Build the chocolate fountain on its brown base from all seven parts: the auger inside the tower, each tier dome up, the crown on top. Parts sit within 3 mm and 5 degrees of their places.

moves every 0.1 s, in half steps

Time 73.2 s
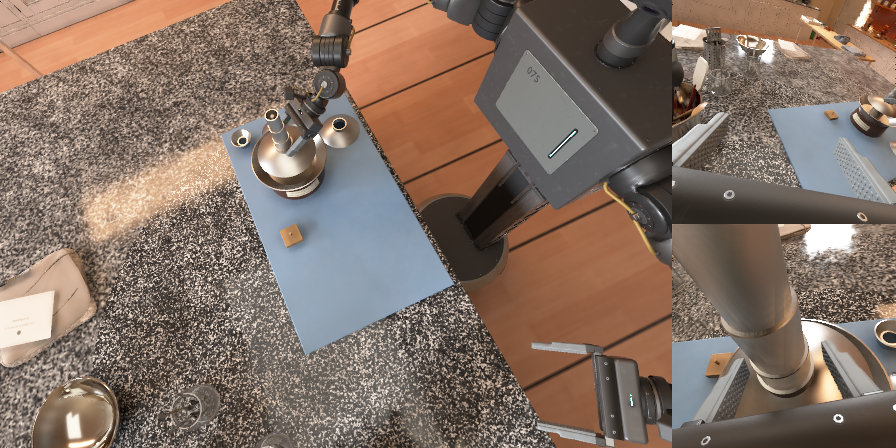C571 R443706380430556456447500585076e500644472 L570657230408537510508493599110e678673225

hold
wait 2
R516488509e504488510
R533474520e518482525
R546464529e526478536
R550464535
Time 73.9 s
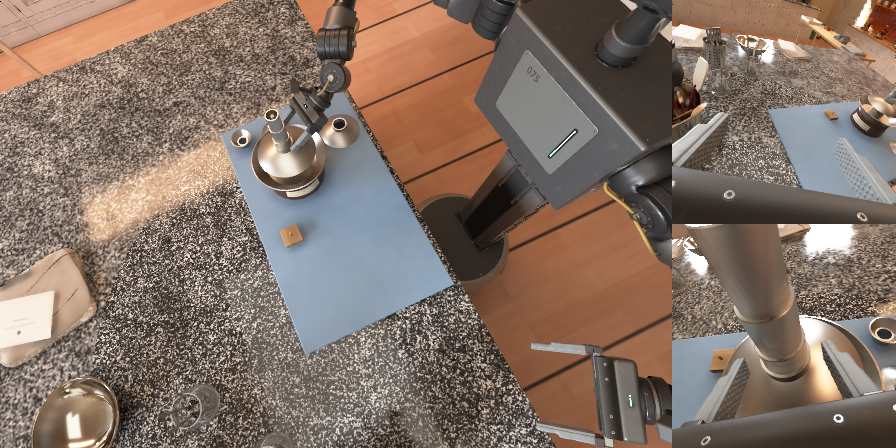C571 R448702383430556456447500585076e503641476 L570658229408538510508493599110e678673225

R551476544501498498500
R552492553504494495500
R556510565507490492500
R560522576508490490500
R563538579509488489500
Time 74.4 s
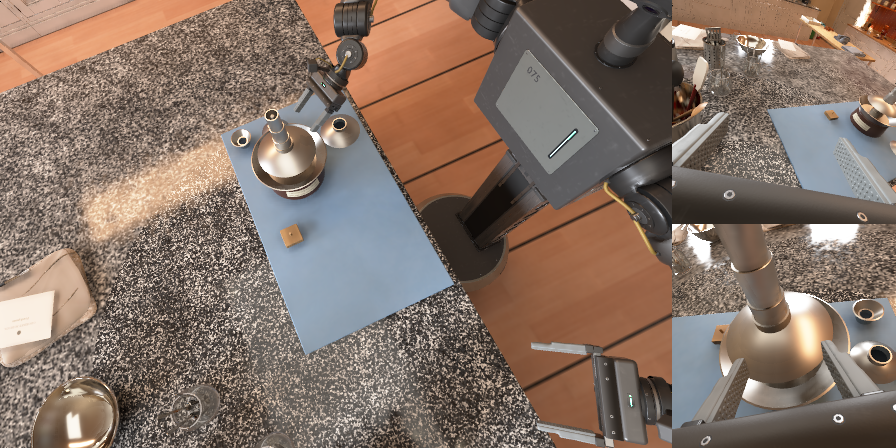C571 R462701398434561455443499582076e515641491 L570658229408538510508493599110e678673225

R564550577509488489500
R560564571509488489500
R553574567507488488500
R550580563507488488500
R549580561508488490500
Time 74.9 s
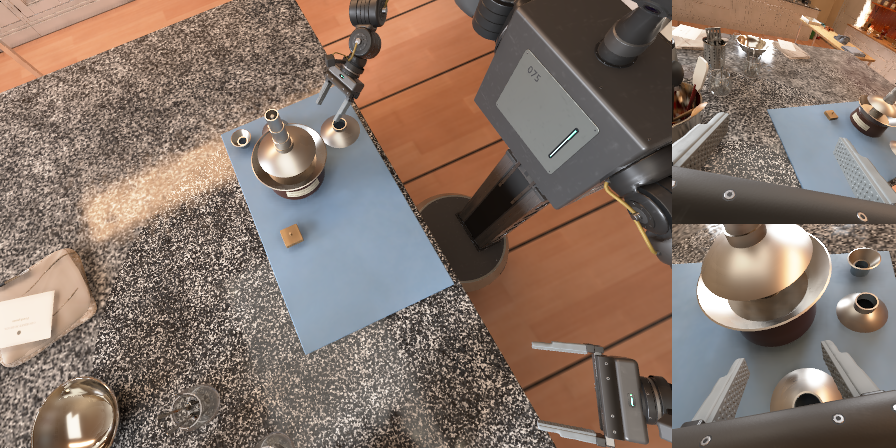C571 R476717415446570453434500576076e533647505 L570657230408537510508493599110e678673225

R545576555507490492500
R540570551505492493500
R527558535504496495500
R515546521
R504526506
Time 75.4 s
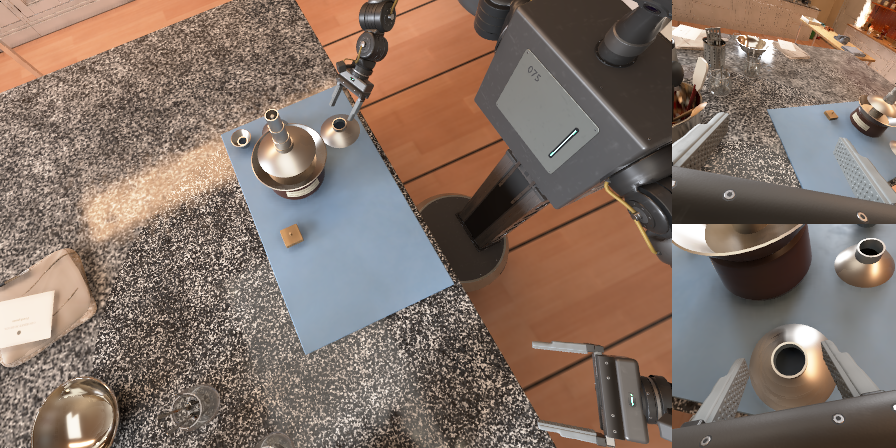C571 R485733426452574454430500572076e540648508 L570657230408537510508493599110e678673225

R501510503
hold
hold
hold
R494518493
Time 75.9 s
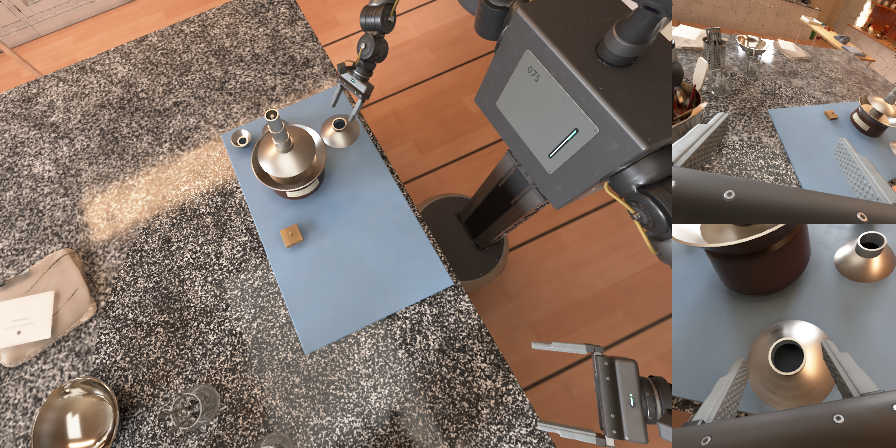C571 R485734426452574454430500572076e540648508 L570657230408537510508493599110e678673225

R487538488
R486552486
R487548488
R490538492
R494526493
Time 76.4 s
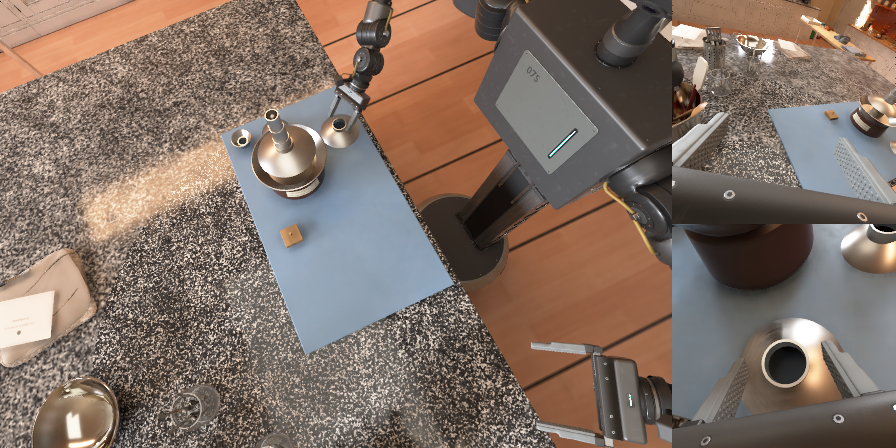C571 R482744423452575454430500572076e530652503 L570657229408538510508493599110e678673225

R497514497
hold
hold
R500500500498500499463
hold
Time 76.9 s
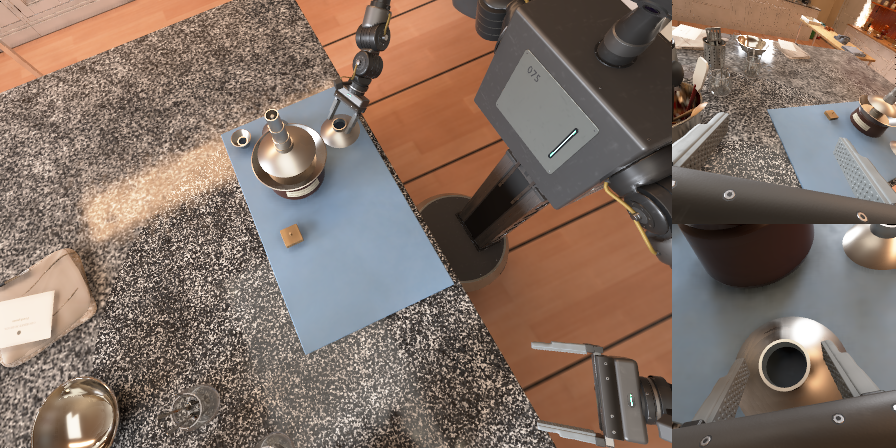C571 R481746423452574453430500572076e529653502 L570657230408537510508493599110e678673225

R500500500500500500500
hold
hold
hold
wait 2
R500480500
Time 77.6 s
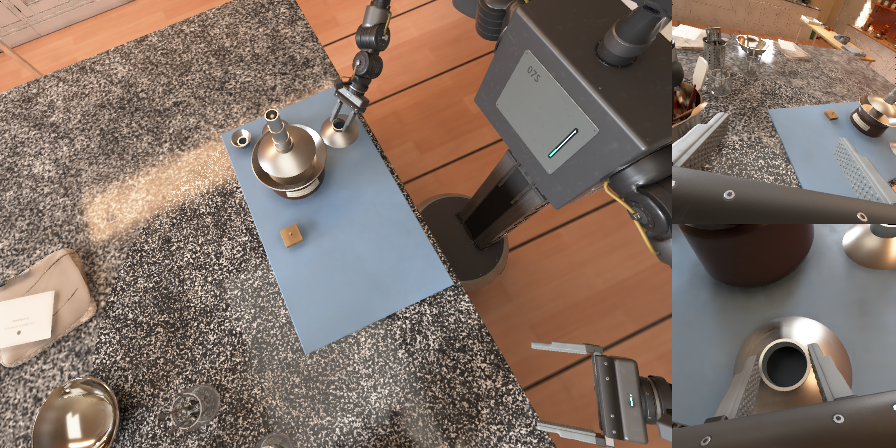C571 R481746423452574453430500572049e529653502 L570657230408537510508493599110e678673225

R500458500
R496426500500502500500
R492402499500504500500
R486384498500506500500
R481380499500506500500
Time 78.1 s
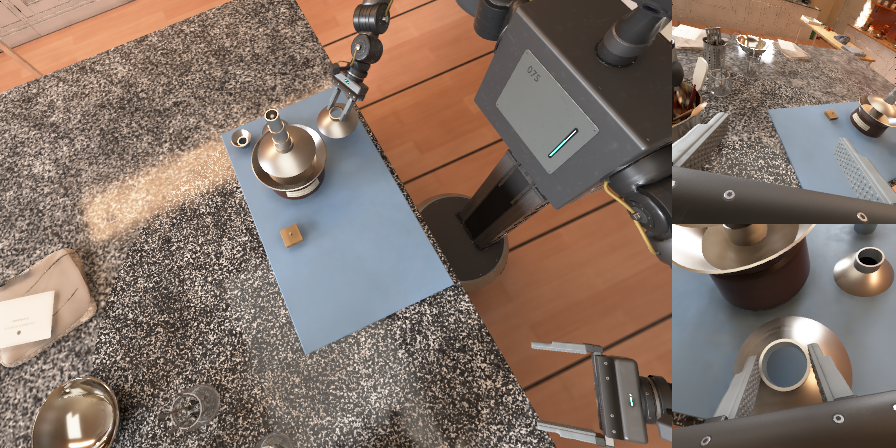C571 R480728423451574455432500573049e537648507 L570657230408537510508493599110e678673225

R475384498500506500500
R467384495500506500500
R459388494500506500500
R452390491500506500500
R445392487500506500500
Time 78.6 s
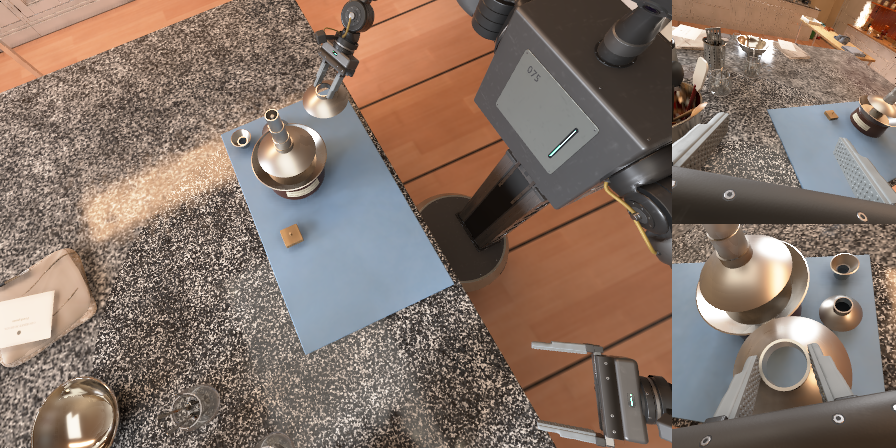C571 R471700422449574457436500576049e536644506 L570657230408537510508493599110e678673225

R443394481500506500500
R442394479500506500500
R443394475500506500500
R445396469500506500500e442450451
R447400461499506502500e441442442
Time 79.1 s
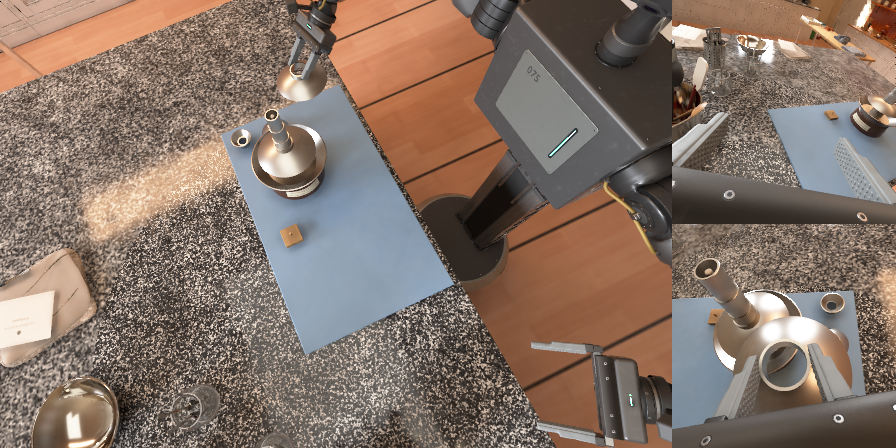C571 R458674417447575459439501579049e522635497 L570657230408537510508493599110e678673225

R447408449501508503500
R450422432502508501500
R453452412500508500500e439444415
R459476397500506500500e445444411
R471500396499506502500e451458413
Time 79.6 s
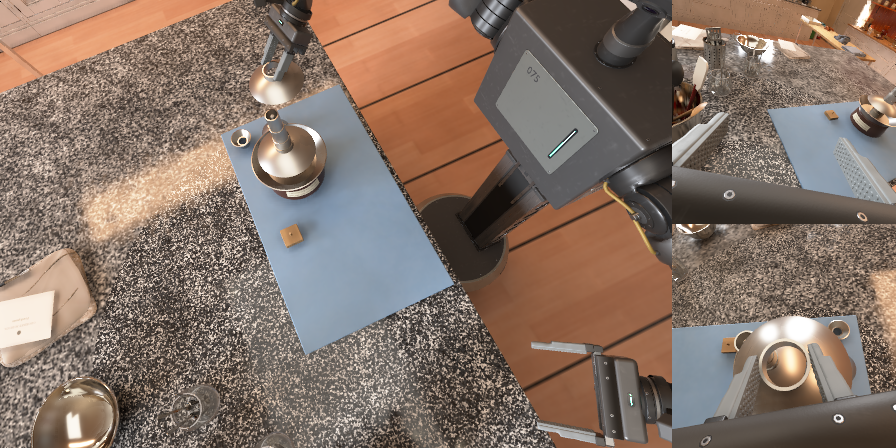C571 R445658399445575463444500583049e507621478 L570658230408538510508493599110e678673225

R482510405499506502500
R493522422
R498528441500502500500
R501536466500502500500
R502538486
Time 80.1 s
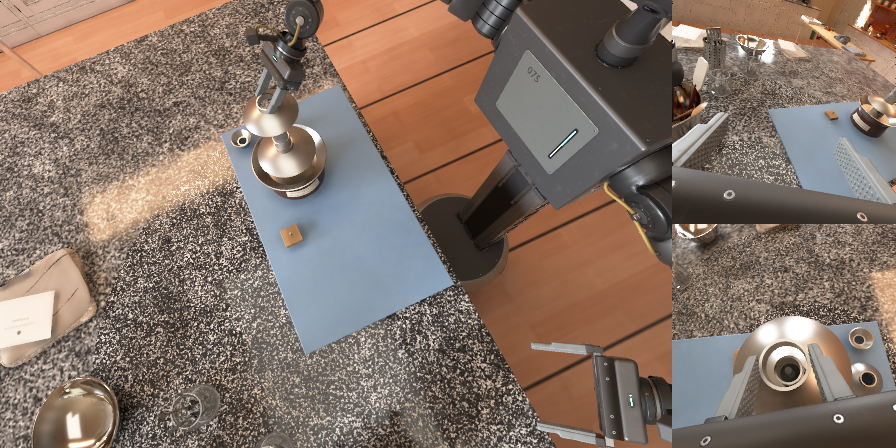C571 R443663381443575465447500585049e499619463 L570657229408538510508493599110e678673225

R503532499
R503520503
R501510503
hold
hold
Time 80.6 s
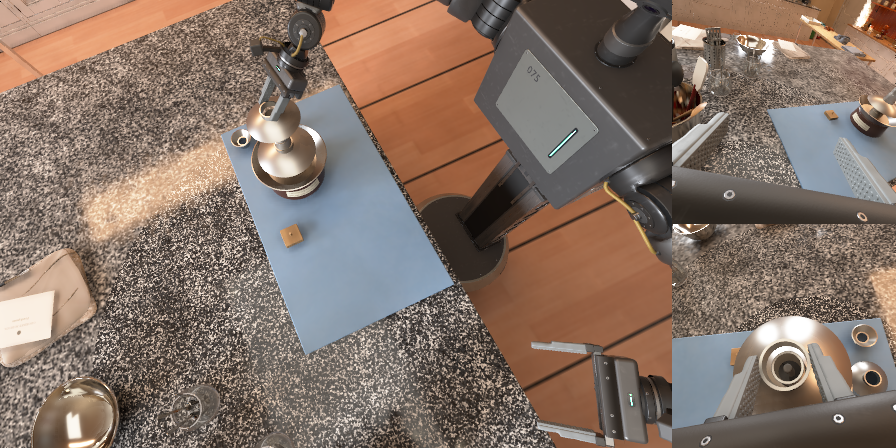C571 R443669381443575465447500585049e498621463 L570657230408538510508493599110e678673225

hold
hold
R502514501
R502532501
R502546501
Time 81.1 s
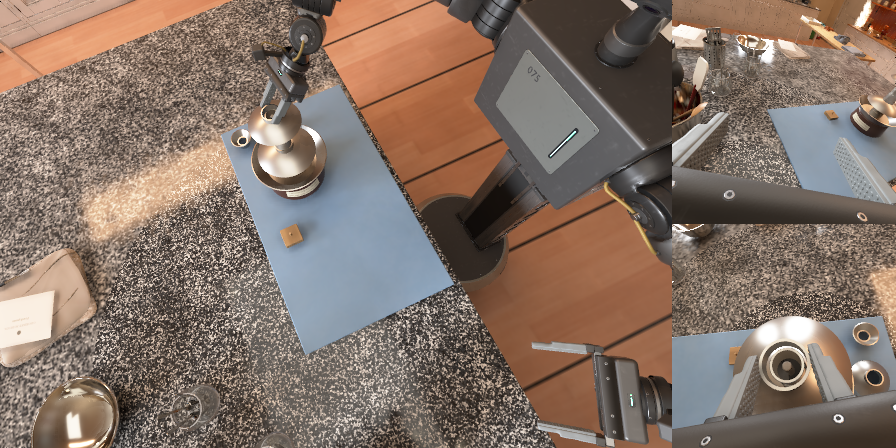C571 R443673381443575465447500585049e498623463 L570657230408537510508493599110e678673225

R500548500
R500546500
R500538500
R502528501
R502516501
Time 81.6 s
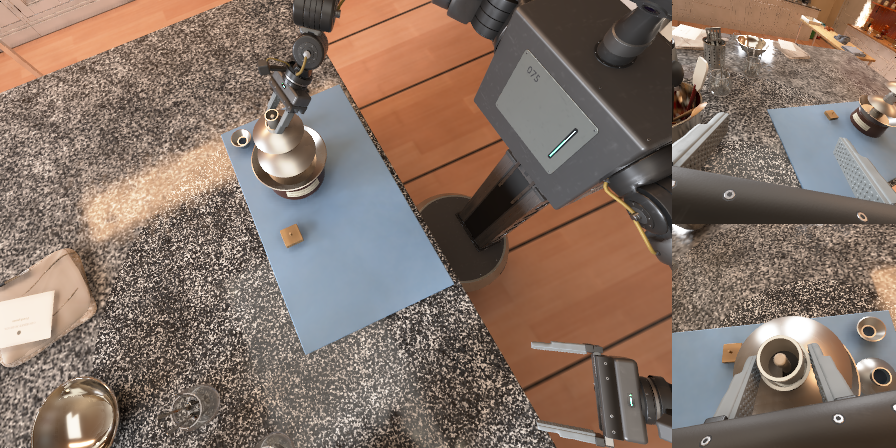C571 R443682380443575465447500585049e497629464 L570657230408538510508493599110e678673225

R502510501
hold
hold
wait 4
R502496501
hold
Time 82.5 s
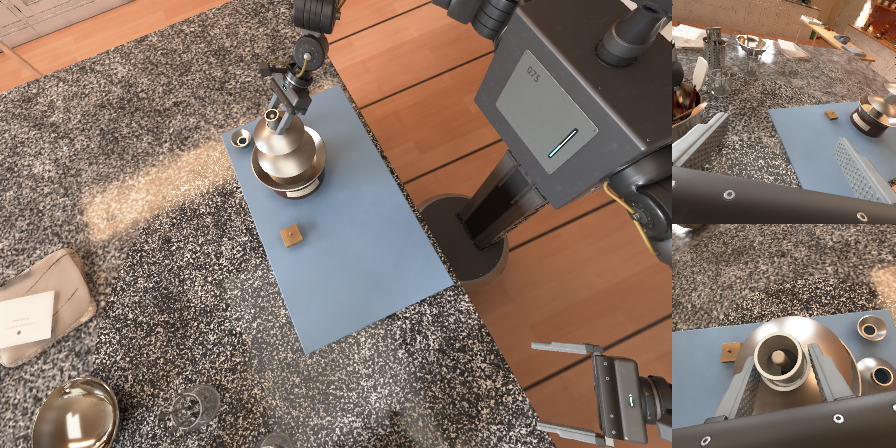C571 R443683381443575465447500585049e497629464 L570657230408538510508493599110e678673225

hold
hold
R502514501e500502500
R502528501e499510502
R501538498e497518501
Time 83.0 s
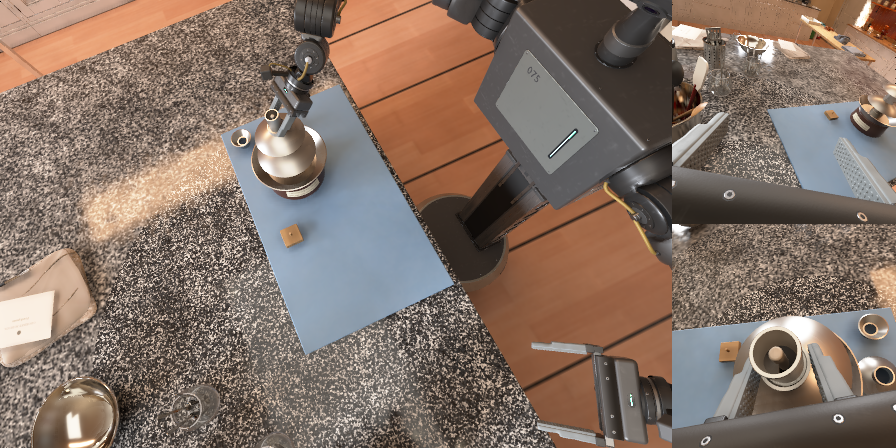C571 R443687381443574465447500585049e497630464 L570657229408538510508493599110e678673225

R502536501e497520501
R502534501e499516502
R502526501
R501518498
R502512501500500500520
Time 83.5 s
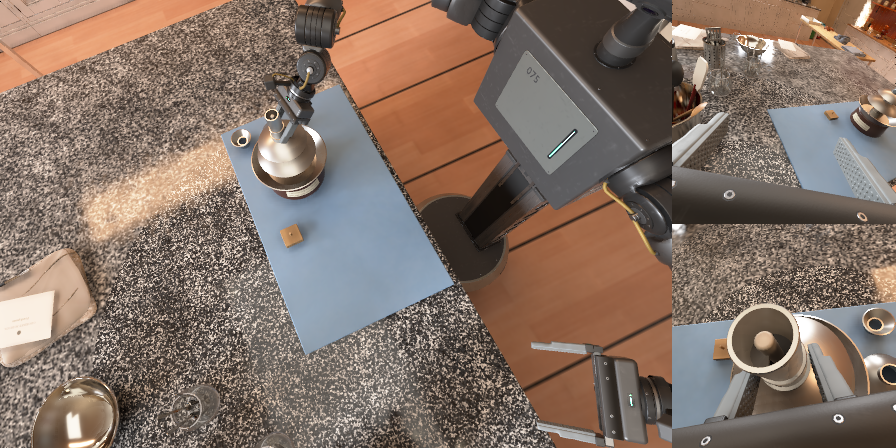C571 R443694381443575465447500585049e497634464 L570657230408538510508493599110e678673225

hold
hold
hold
R500500500
hold
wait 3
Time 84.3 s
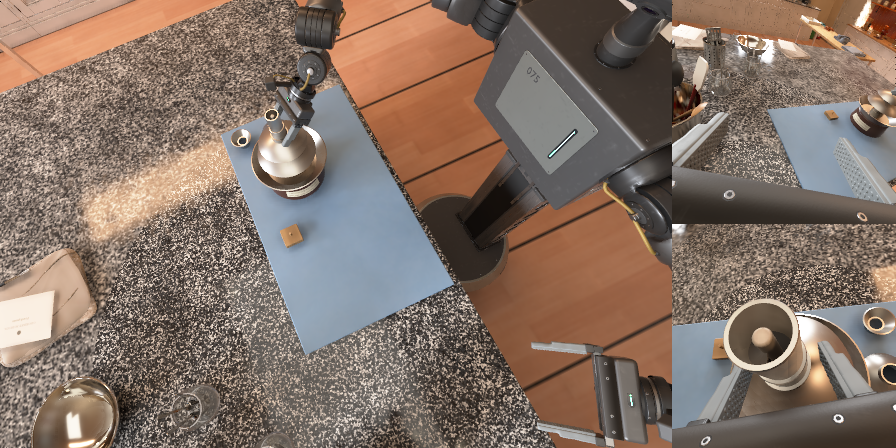C571 R443694381443574465447500585069e496635465 L570657230408538510508493599110e678673225

R514480508
R529462518
R539450526
R539454531
R531474547501498496500
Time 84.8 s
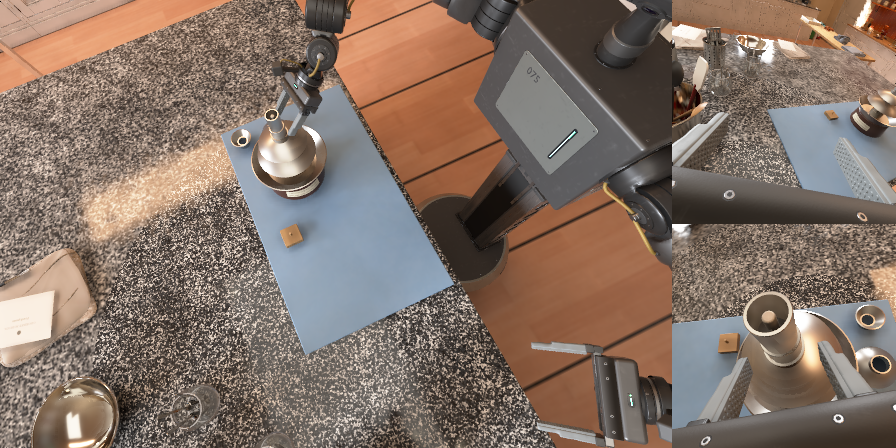C571 R450686385443574465447500585069e500631470 L570657230408537510508493599110e678673225

R521496567505496493500
R507512589508494490500
R497520604509492489500
R485532608510490487500
R473544605510490487500e540522551
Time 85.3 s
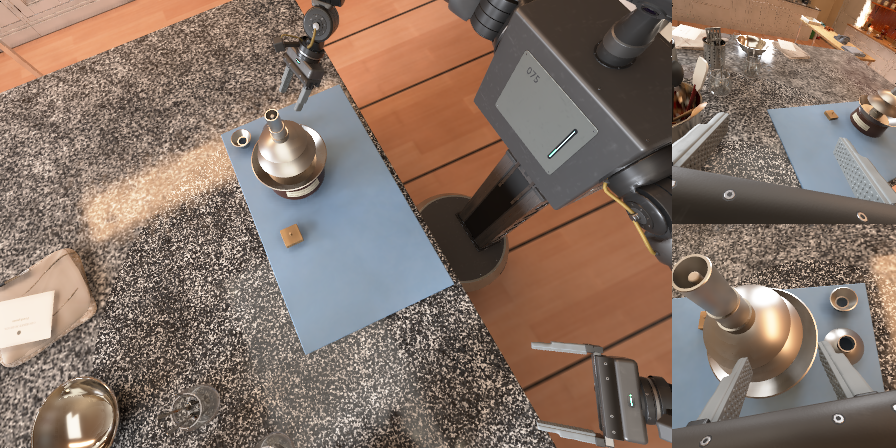C571 R451688407451580466443499582069e510634485 L570657230408537510508493599110e678673225

R456562588510490487500e520518525
R443578572510492487500e502516505
R435590554512492487500
R432590541511492489500
R432594531509492489500
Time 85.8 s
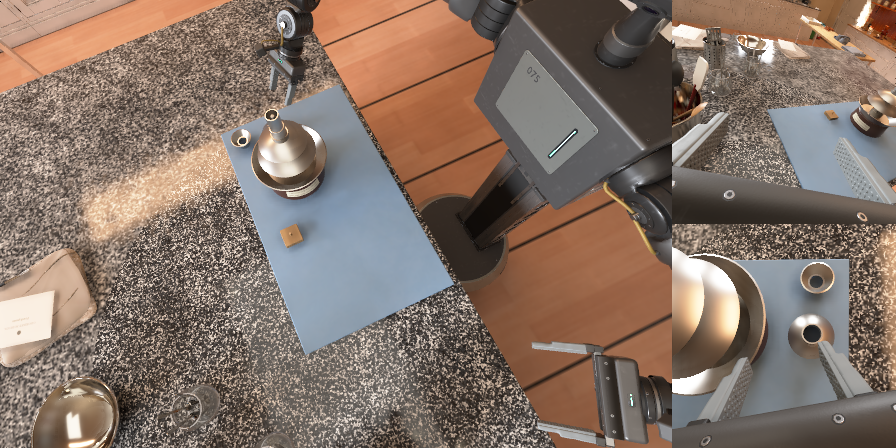C571 R438708424463588470436499577069e509639484 L570657230408537510508493599110e678673225

R435598523509492489500
R446602515510492491500
R461598506509492493500
R476584501507496494500
R486560498
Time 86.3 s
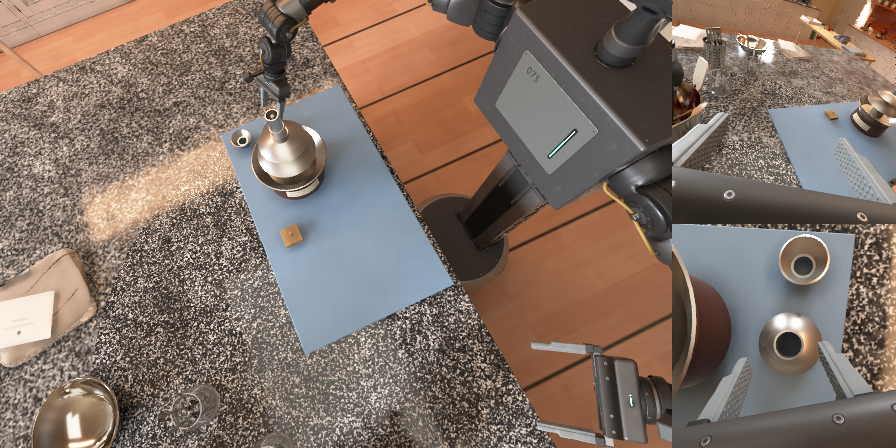C571 R426731428473593474431500572069e498647469 L570657230408538510508493599110e678673225

R494534498
hold
R500500500499500502500
hold
hold
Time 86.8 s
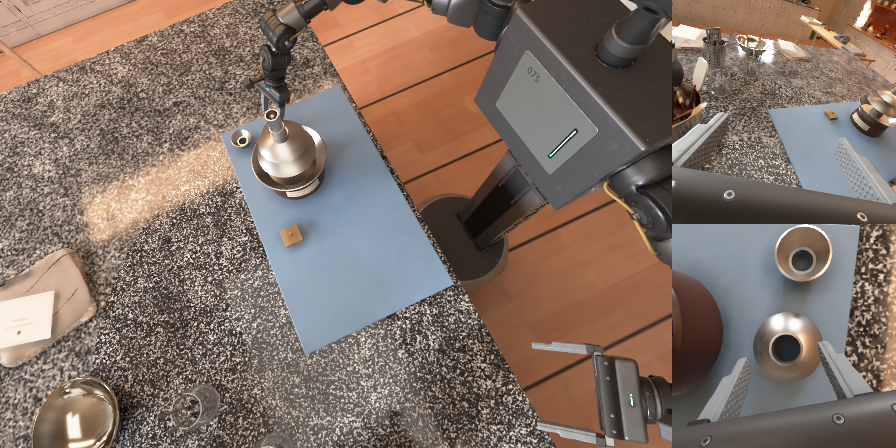C571 R425736428473593474431500572069e498649468 L570657230408537510508493599110e678673225

R497520497
R495540496
R494550493
R492546493
R493538495
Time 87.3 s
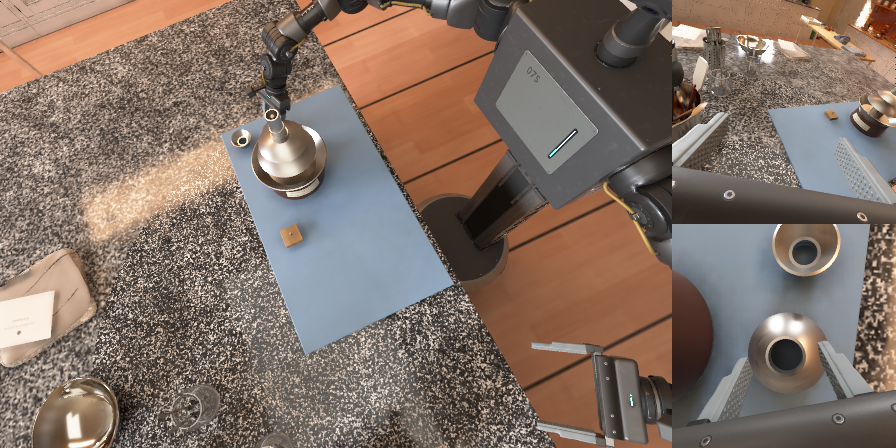C571 R424744426473593474431500572069e496654464 L570657230408538510508493599110e678673225

R497528497
R499512497
hold
R499500502
R499500502500500500464
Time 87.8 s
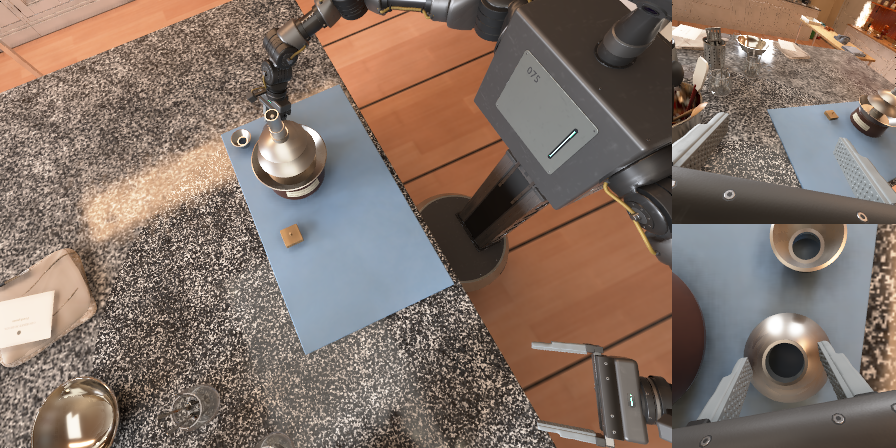C571 R423748426473593474431500572069e496657462 L570657230408537510508493599110e678673225

hold
hold
hold
hold
hold
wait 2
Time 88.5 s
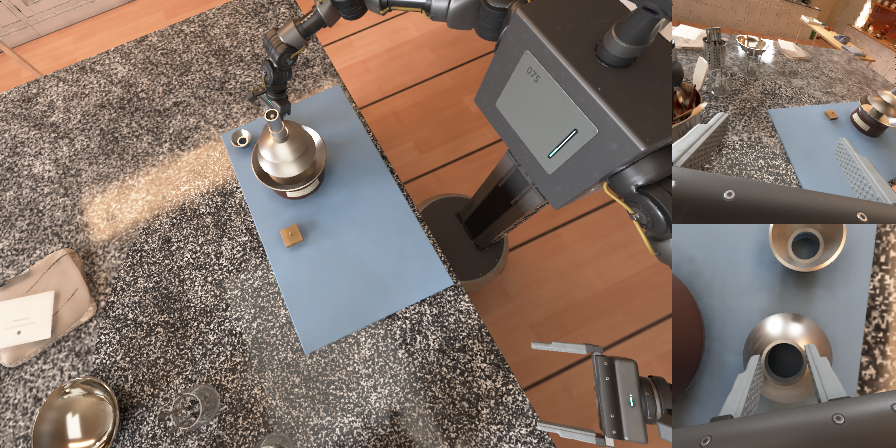C571 R423748426473593474431500572043e496657462 L570657230408537510508493599110e678673225

R500482500
R499460502500502500500
R497428503
R497406501500504500500
R497390497500504500500e505440515
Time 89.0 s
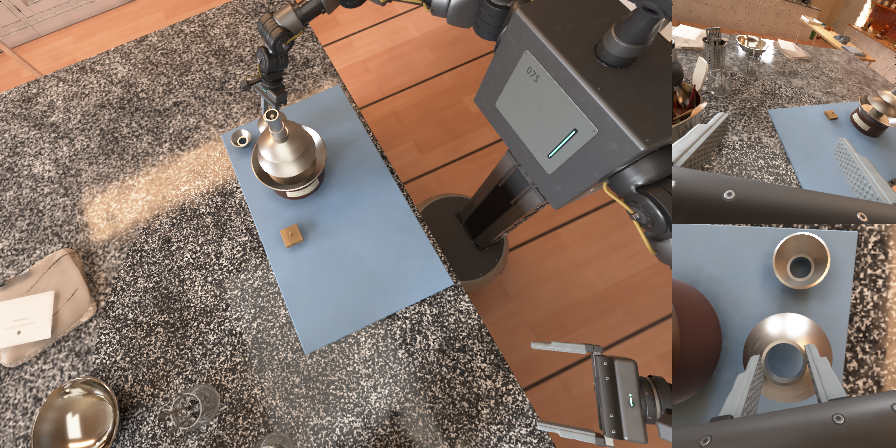C571 R422733427472593475433500574043e496650465 L570657230408537510508493599110e678673225

R495386491500506500500e504436506
R493386484500506500500
R492388477501506498500
R487388467501506498500
R487392458500504500500
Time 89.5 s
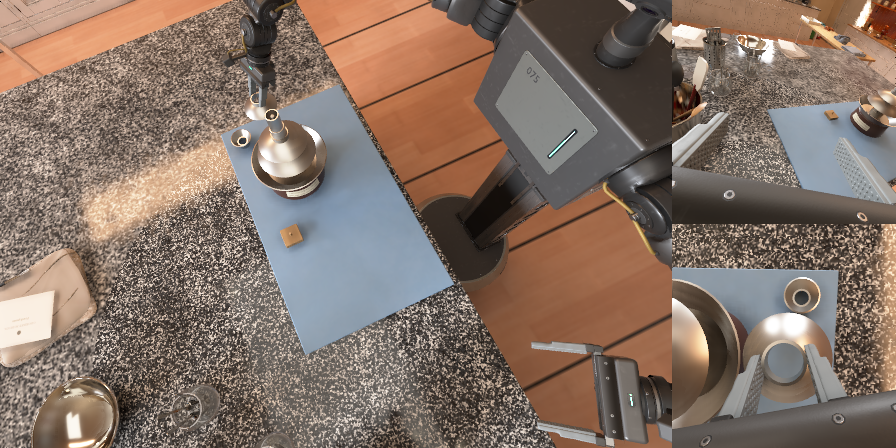C571 R420705421471593476436500577043e496635464 L570657230408538510508493599110e678673225

R487396452500504500500
R489398446500506500500
R491398442500506500500
R493398441500506500500e494432439
R500400442500504500500e502422441
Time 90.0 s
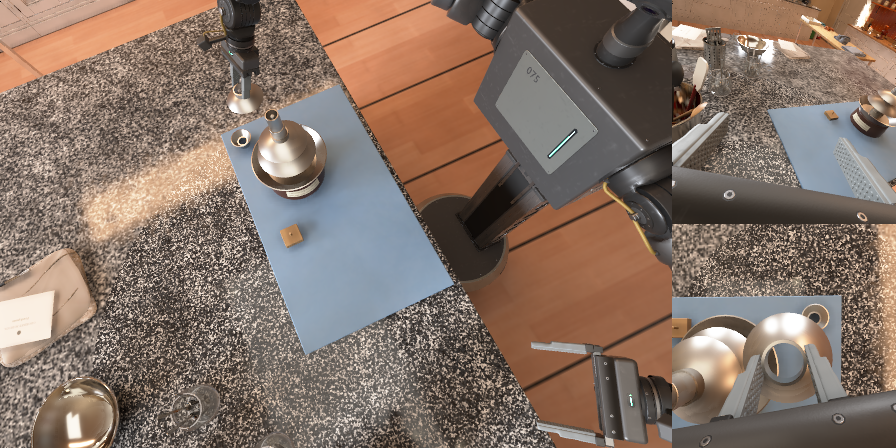C571 R418680408470593477440500580043e494621451 L570657230408538510508493599110e678673225

R509402441500506500500e510420444
R521406437500506500500e516424450
R535416434500506500500e518434462
R554440429500506500500e520444482
R571468431500506500500e517462500
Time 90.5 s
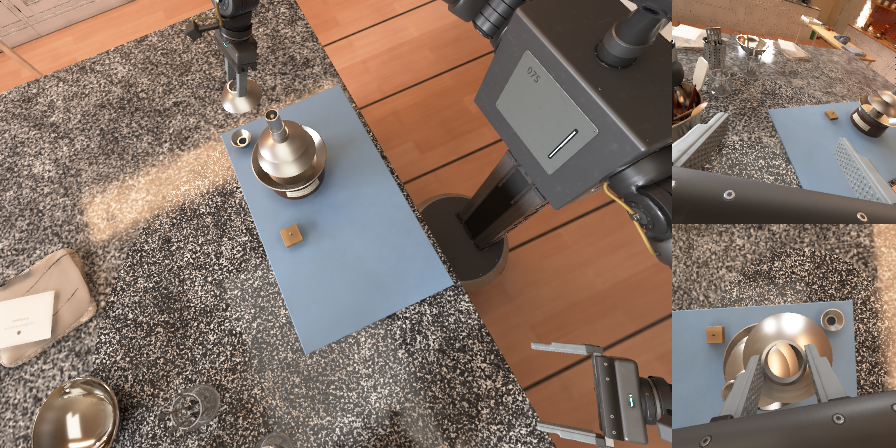C571 R426661391469593479444500583043e497604441 L570657229408537510508493599110e678673225

R578492439500504500500e514476512
R578504450500504500500e515480517
R568516465e511486515
R556522477499504497500
R535530488
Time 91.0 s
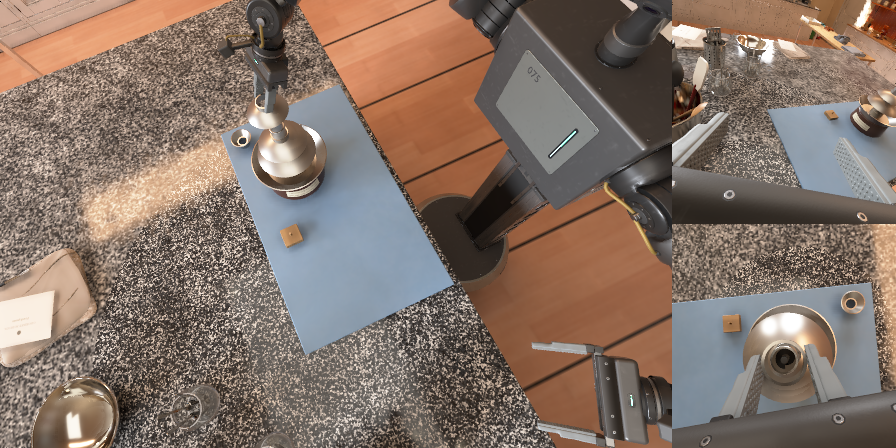C571 R443663381468593480447500585043e500599445 L570657229408537510508493599110e678673225

R515536495
R503532499500500500500
R500522500
R500508500
hold
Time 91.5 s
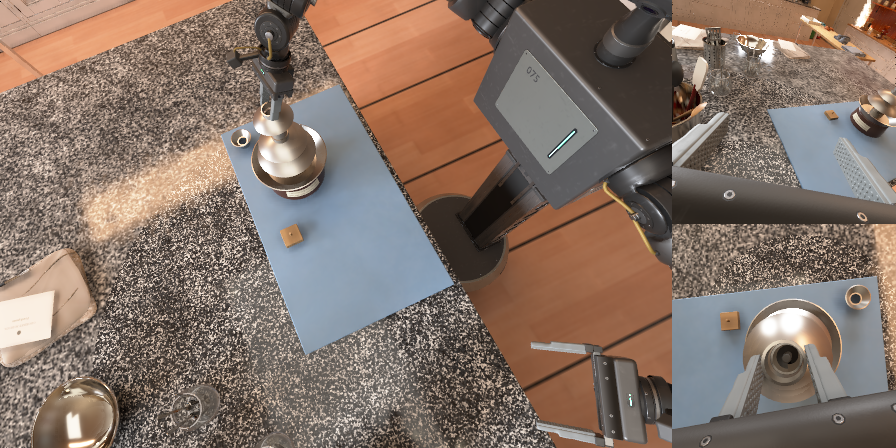C571 R444669381468593480448500585043e499602446 L570657230408538510508493599110e678673225

hold
R500500500
R497504501
R497508501
R500510500
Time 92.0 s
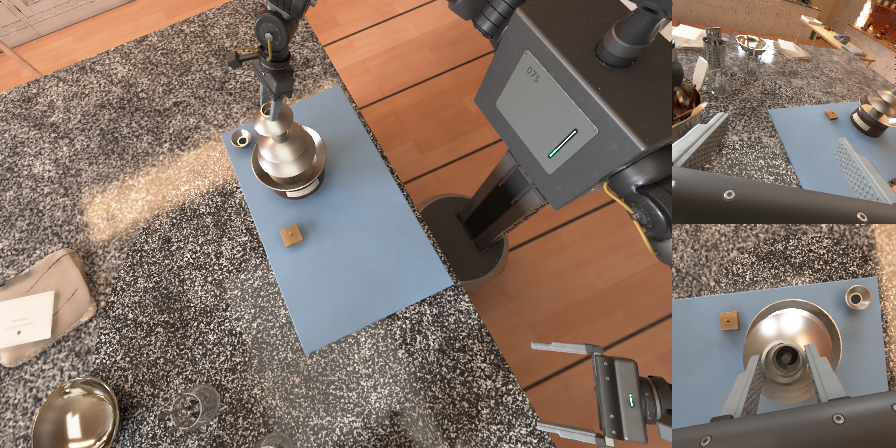C571 R444670381468593480448500585043e499603446 L570657230408538510508493599110e678673225

R502512501
R502512501
R500510500
R500510500
R500510500
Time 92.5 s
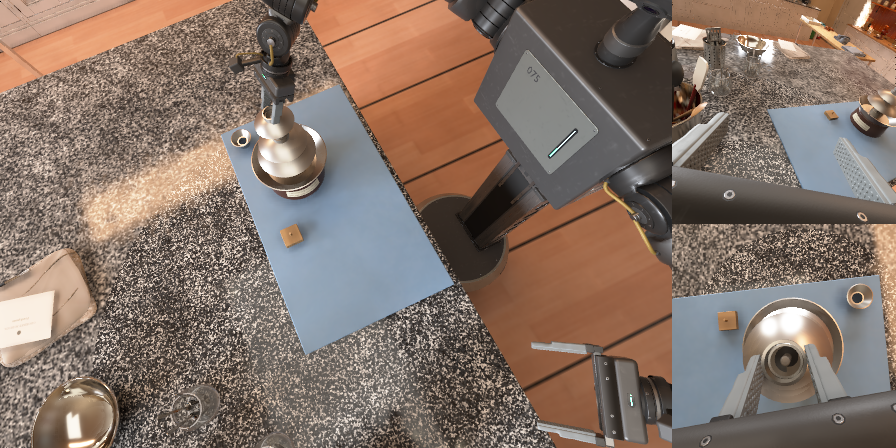C571 R444673381468593480447500585043e498605446 L570657230408538510508493599110e678673225

R502510501
R500510500
R500510500
R500510500
R500512500
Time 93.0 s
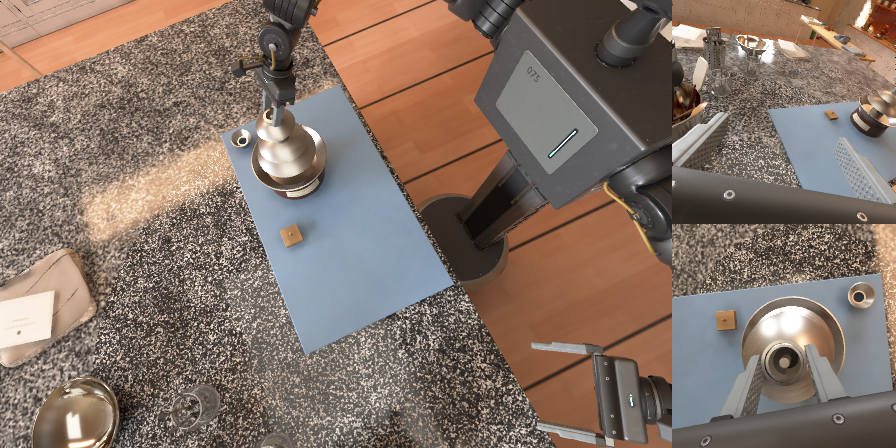C571 R444676381468593480448500585043e498606446 L570657230408537510508493599110e678673225

R502512501
R502510501
R500510500
R500510500
R500510500
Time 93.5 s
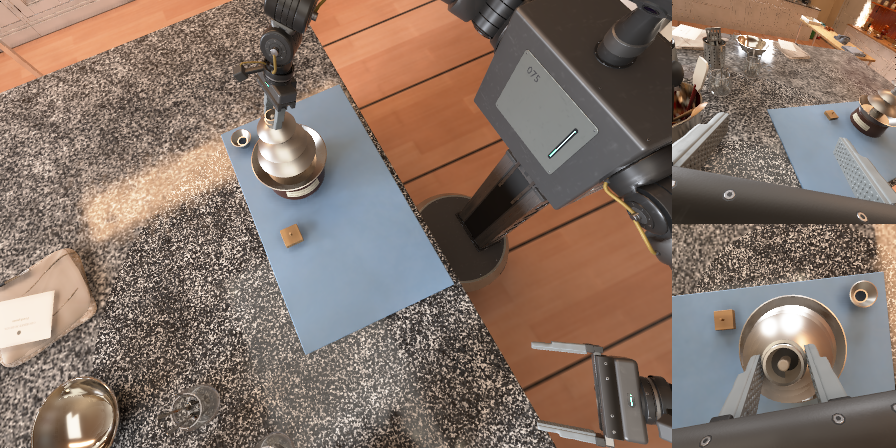C571 R444679381468593480448500585043e497608447 L570657230408538510508493599110e678673225

R500510500
R500512500
R502512501
R502510501
R500510500
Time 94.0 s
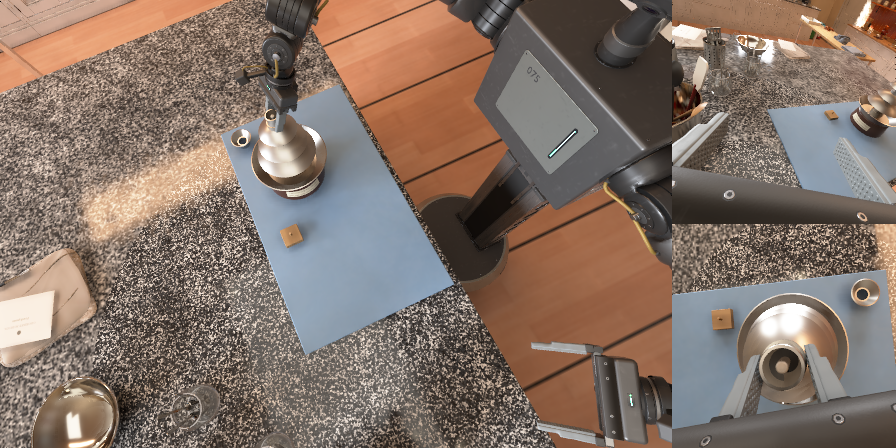C571 R444682381468593480448500585043e496609447 L570657230408538510508493599110e678673225

R500510500
R500510500
R500508500
hold
hold
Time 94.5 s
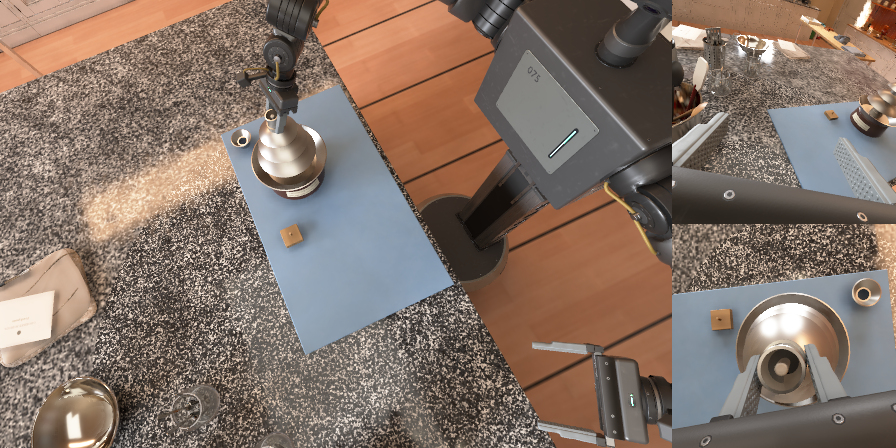C571 R444683381468593480448500585043e496610447 L570657230408537510508493599110e678673225

R500500500
hold
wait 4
R500500500500500500521
hold
hold
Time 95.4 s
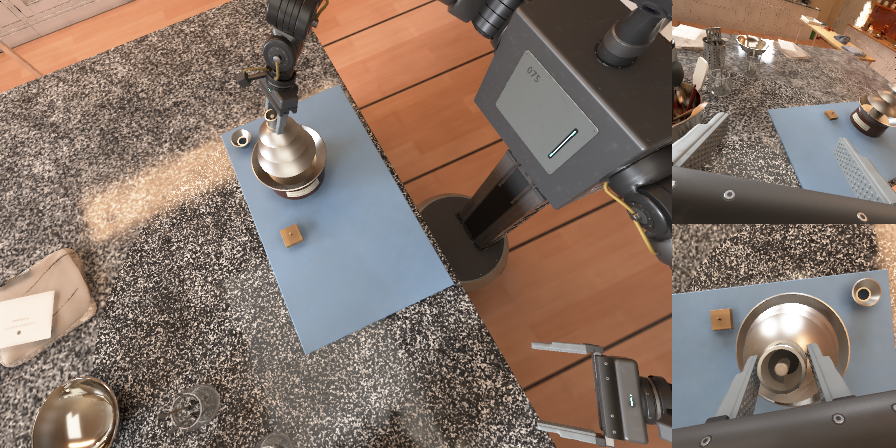C571 R444683381468593480448500585055e496610447 L570657230408537510508493599110e678673225

hold
hold
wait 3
R502474501
R500448504499502502506
R489428511499504504500
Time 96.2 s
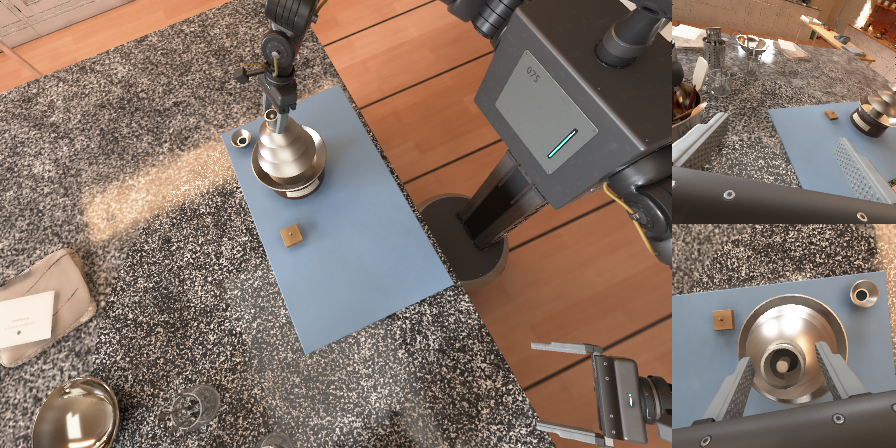C571 R444678381468592480448500585065e497608447 L570657230408538510508493599110e678673225

R473430524499506504511
R444440542499506504500
R420462559499508504507
R403488569498510506500
R400512572497510507506
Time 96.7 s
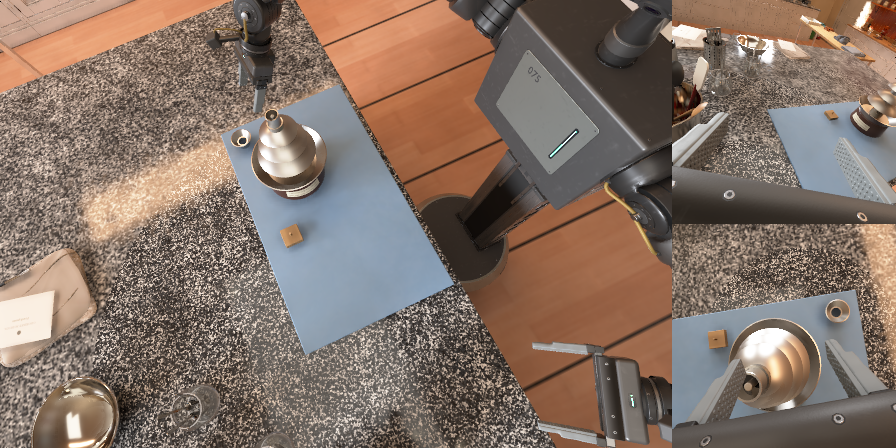C571 R429666392463591481453500588083e498605448 L570657229408537510508493599110e678673225

R408540569497508507500
R419562562498508506506
R429582553498508506500
R437594544497508507500
R446606537497508507500e481562503
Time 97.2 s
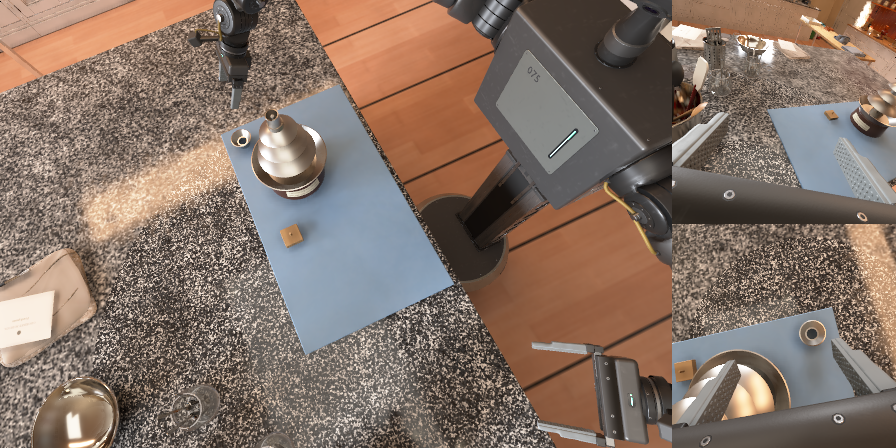C571 R409682406458589481459500591095e494617447 L570657230408537510508493599110e678673225

R455614531499508508500
R466616525498508506500
R474620522498510506503
R475622518497510507500
R479624515497508507500
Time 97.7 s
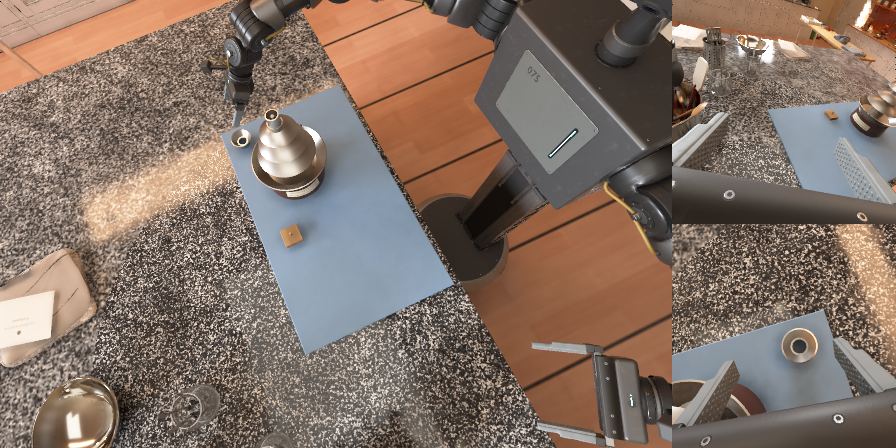C571 R401710413453586483466500594098e490635447 L570657230408537510508493599110e678673225

R480618513498506506500
R485610511498506506500
R487590506
R491564501
R496534499
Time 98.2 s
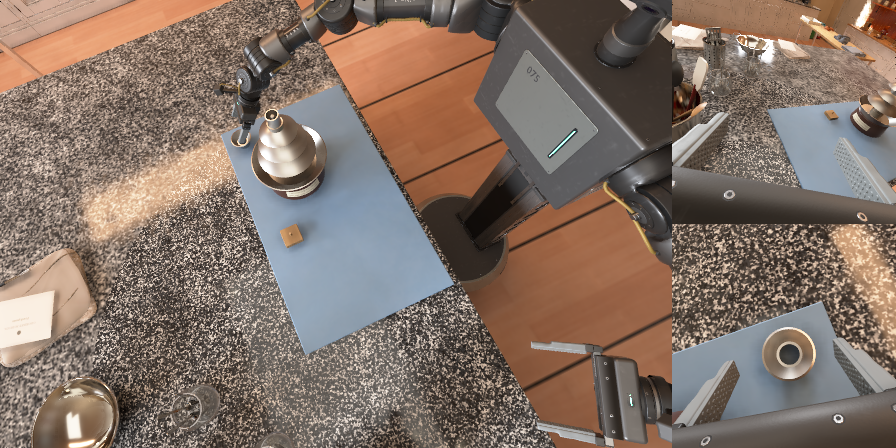C571 R396734416449585484470500595098e489652441 L570657230408538510508493599110e678673225

hold
hold
hold
hold
R494522498
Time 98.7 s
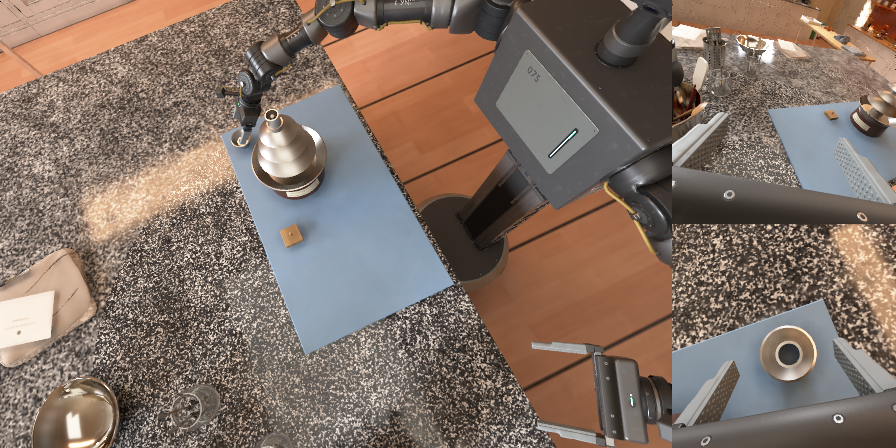C571 R396736416449584484470500595098e489653441 L570657230408537510508493599110e678673225

R488542497
R484554496
R484550496
R488542497500502500500
R494530500
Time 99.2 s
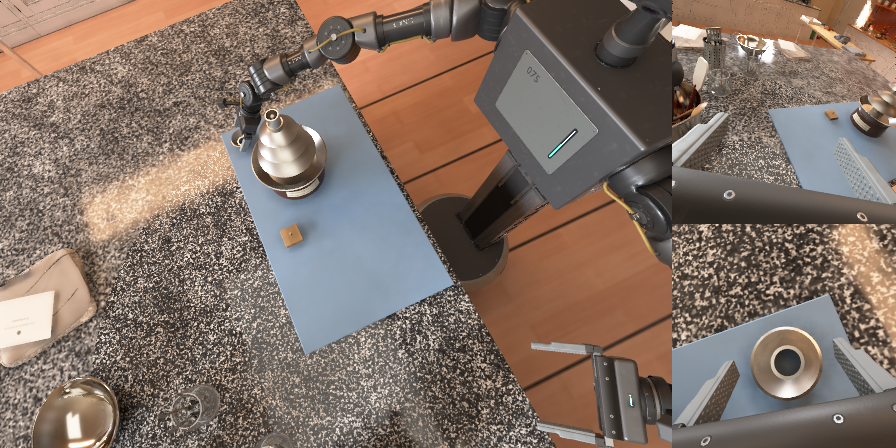C571 R393747415449585484470500595098e489666428 L570657229408538510508493599110e678673225

R496514499
hold
hold
R499500502500500500464
hold
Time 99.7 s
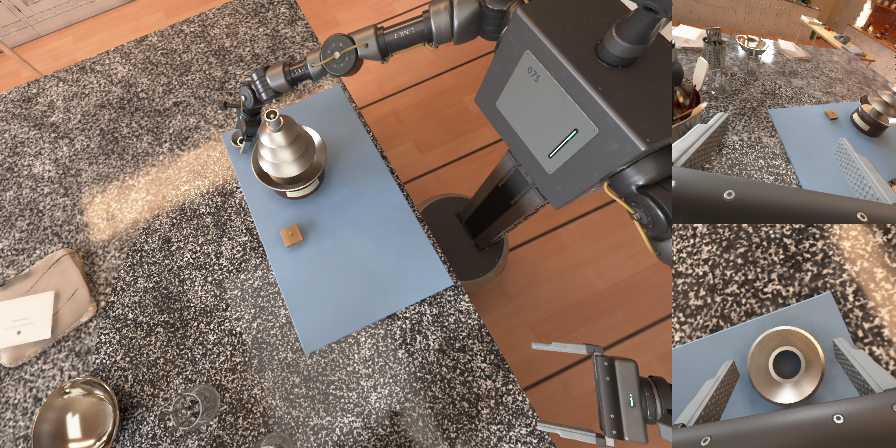C571 R393749415449585484471500596098e490671423 L570657230408537510508493599110e678673225

hold
hold
hold
hold
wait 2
R500480500
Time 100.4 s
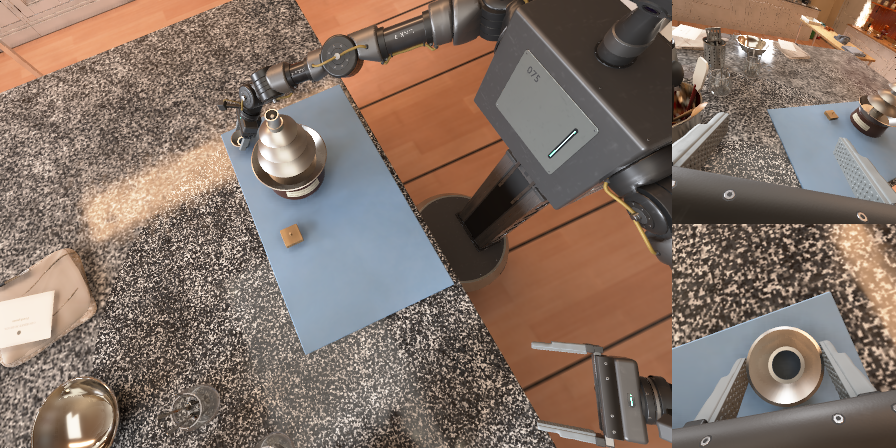C571 R393749415449585484470500596073e490671423 L570657230408537510508493599110e678673225

R501456498
R500420496
R504398489
R507382483
R509380478
